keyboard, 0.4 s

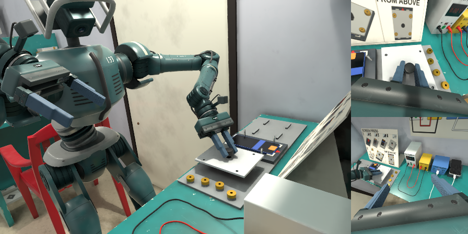R -184 122 420, 79 59 -15, -16 -4 -99, 110. L 125 365 637, 35 66 -67, -89 0 -46, 25. Base. Camera 1234, -4 35 94, 99 10 0

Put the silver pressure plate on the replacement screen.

L> d40 r16 w43 x10
